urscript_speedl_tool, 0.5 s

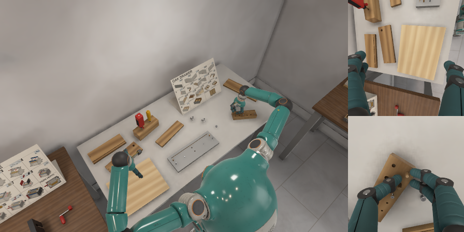R 453 1355 1051, -5 100 1, -64 -4 76, 14, tips 0 -16 145, 12 15 147, -12 14 146. L -232 1067 492, 1 93 36, 60 28 -75, 126, tips 0 80 143, 12 -79 144, -12 -79 144. Base. Camera 1403, -1 80 60, 100 2 0

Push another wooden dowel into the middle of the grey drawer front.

speedl(in_tool([0.000, 0.000, 0.000, 0.00, 0.00, 0.00]), a=5) # right
rq_move(249) # right
set_thumb([0.000, 0.013, 0.000]) # right
set_index([0.000, -0.014, -0.001]) # right
set_middle([0.000, -0.010, 0.001]) # right
speedl(in_tool([0.000, 0.000, 0.000, 0.00, 0.00, 0.00]), a=5) # left
rq_move(0) # left
set_thumb([0.000, 0.000, 0.000]) # left
set_index([0.000, 0.000, 0.000]) # left
set_middle([0.000, 0.000, 0.000]) # left
set_base([0.000, 0.000, 0.000])
